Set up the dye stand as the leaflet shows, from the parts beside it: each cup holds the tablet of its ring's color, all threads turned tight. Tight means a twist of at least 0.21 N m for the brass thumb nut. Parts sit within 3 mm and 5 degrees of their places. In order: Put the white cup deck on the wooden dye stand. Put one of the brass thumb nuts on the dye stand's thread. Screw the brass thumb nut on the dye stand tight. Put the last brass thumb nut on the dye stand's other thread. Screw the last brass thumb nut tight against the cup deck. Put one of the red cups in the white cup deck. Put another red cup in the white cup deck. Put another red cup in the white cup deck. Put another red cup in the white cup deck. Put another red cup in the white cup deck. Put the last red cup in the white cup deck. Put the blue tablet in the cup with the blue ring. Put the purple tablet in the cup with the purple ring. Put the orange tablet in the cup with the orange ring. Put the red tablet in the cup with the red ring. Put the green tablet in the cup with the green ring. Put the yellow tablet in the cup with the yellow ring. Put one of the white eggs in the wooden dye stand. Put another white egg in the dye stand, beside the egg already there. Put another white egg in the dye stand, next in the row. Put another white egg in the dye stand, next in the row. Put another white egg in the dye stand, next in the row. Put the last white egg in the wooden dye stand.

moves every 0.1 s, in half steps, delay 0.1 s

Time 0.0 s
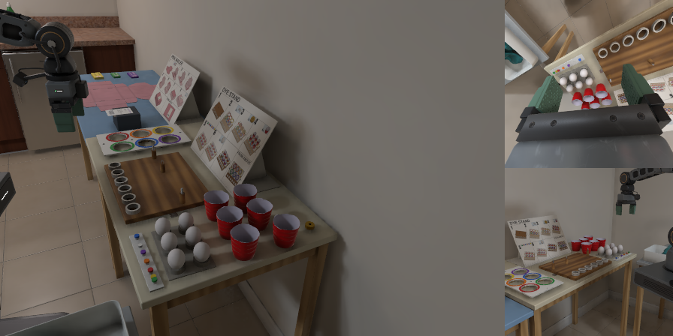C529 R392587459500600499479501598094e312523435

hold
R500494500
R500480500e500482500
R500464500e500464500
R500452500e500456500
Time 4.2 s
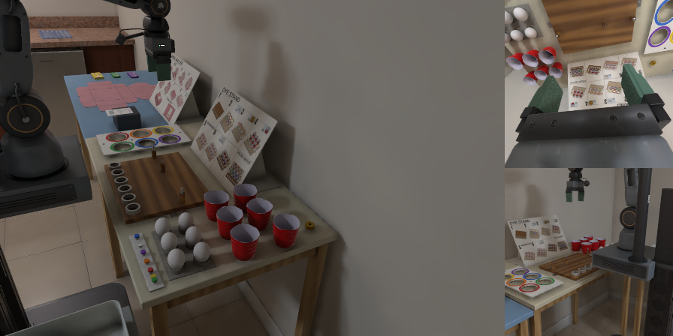C529 R433571522500600499451501587094e364507475

hold
hold
R492510518500500500464
R479522537
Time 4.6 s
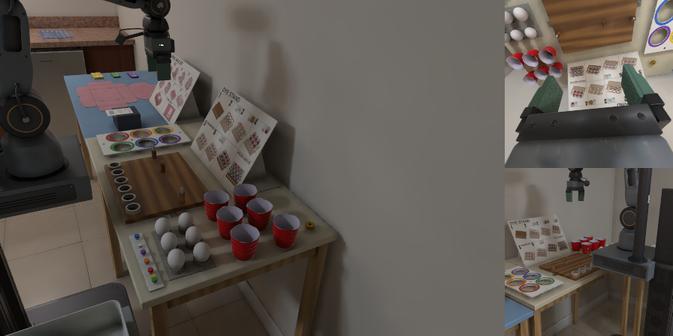C529 R433571522500600500451501587094e364507475

R469542558
R464558569
R460566574
R460570574
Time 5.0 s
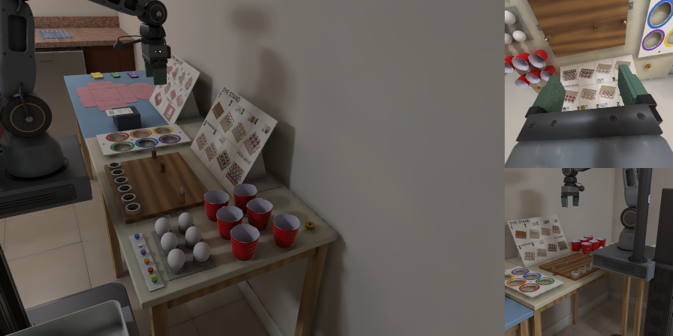C529 R426582535501600499451501587074e367508481

R460570572
R462570571
R462572573
R462572573
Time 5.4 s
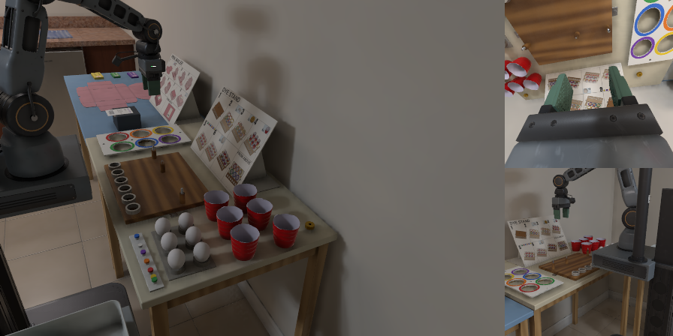C529 R417597552501600499451501587058e372512492

R462572571
R462574571
R462574573
R462572571
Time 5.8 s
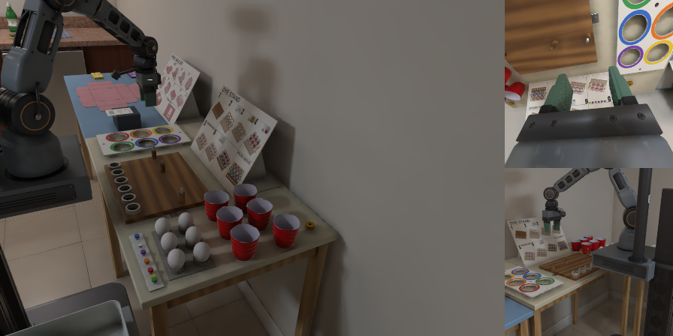C529 R409613568500600499451501587058e375519507

R464572571
R464574571
R464576571
R464576571
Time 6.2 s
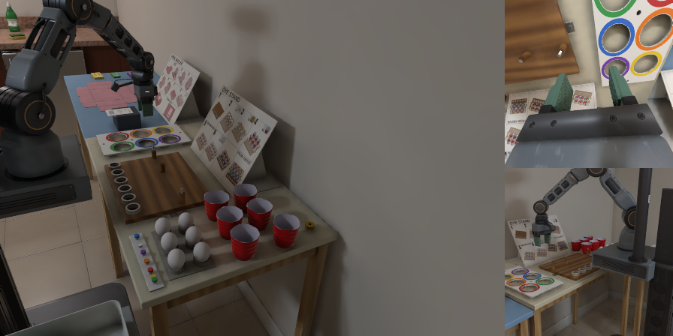C529 R401630583500600499451501587058e375530522

R464576571
R466576569
R465578567
R467576564
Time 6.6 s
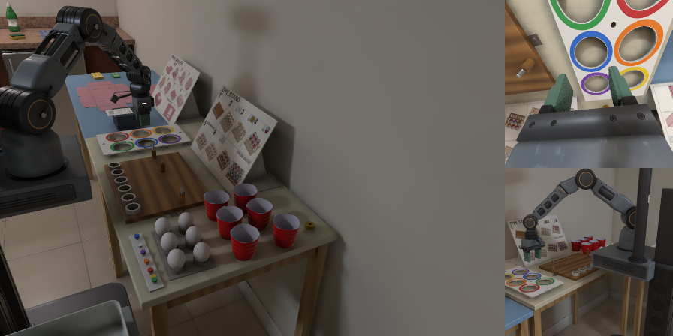C529 R393646599500600499451501587058e374547536

R476564550
R484548532502500502500
R493524516
hold
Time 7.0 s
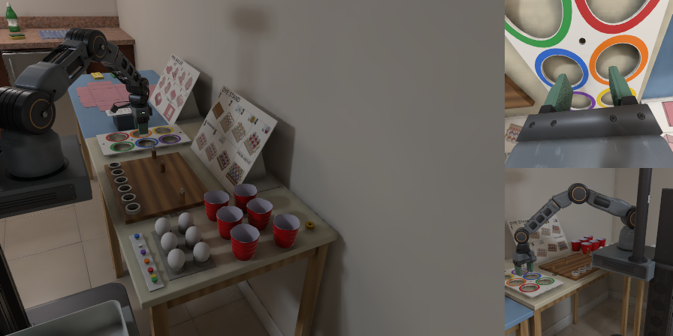C529 R388659608500600500451500587058e372559542

hold
R502500500
hold
hold
R502500500
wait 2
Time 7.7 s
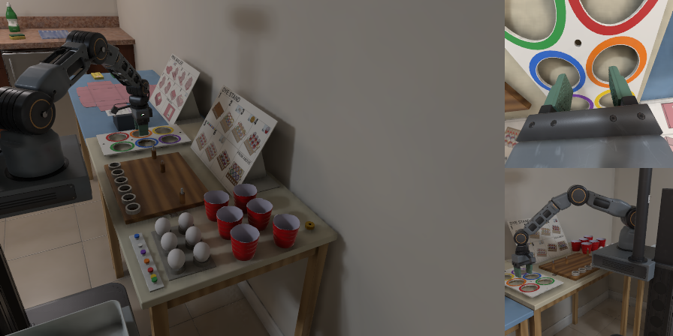C529 R388659608500600500451500587058e372559542

hold
R507522496
R513542495500500498500
R509546496
R502534500
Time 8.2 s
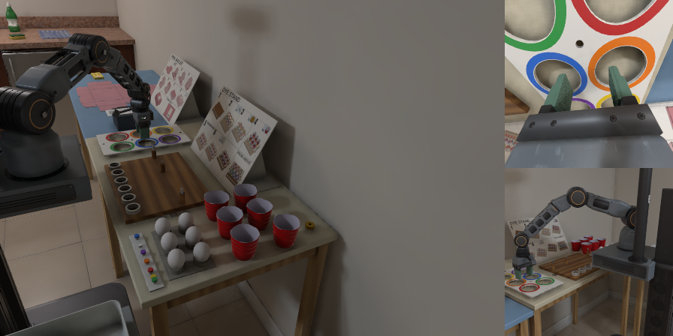C529 R390665608501600500451500587058e374563543

R500518500
hold
hold
R500500500500500500460
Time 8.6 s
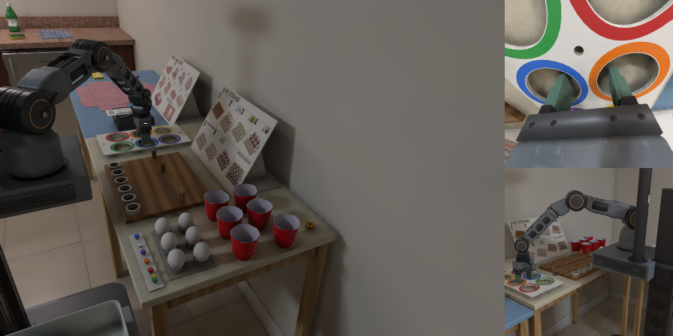C529 R390669608501600500451500587058e374565544

R500500500500500500460
R500500500500500500460
R500500498500500500460
R500500498500500500460
R500500500500500500462
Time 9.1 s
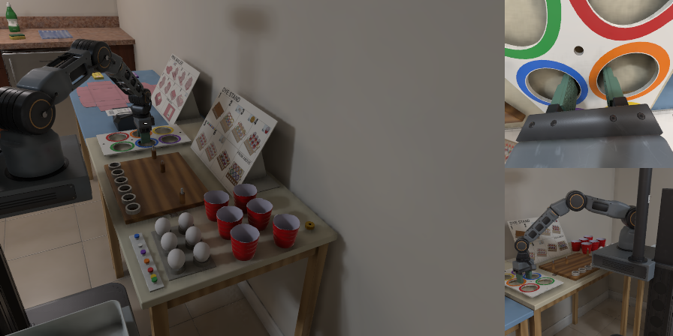C529 R390669607501600500451500587034e374565544

hold
hold
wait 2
R500482500500502500500
R502462498500508500500
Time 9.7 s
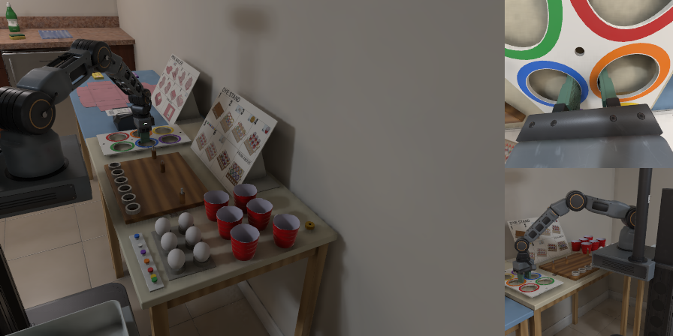C529 R390669607501600500451500587031e374564543

R508446488500518500500
R515438472500526500500
R524440458500532500500
R530448447500534500500
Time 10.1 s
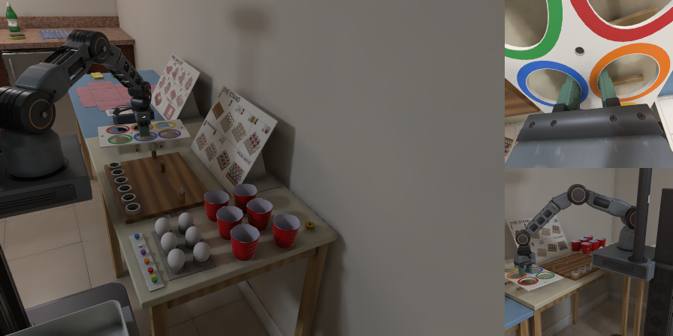C529 R392657603501600500465500594030e375552538

R534460438500534500500
R535466435500534500500
R537470433498536500500
R536474431498536500500
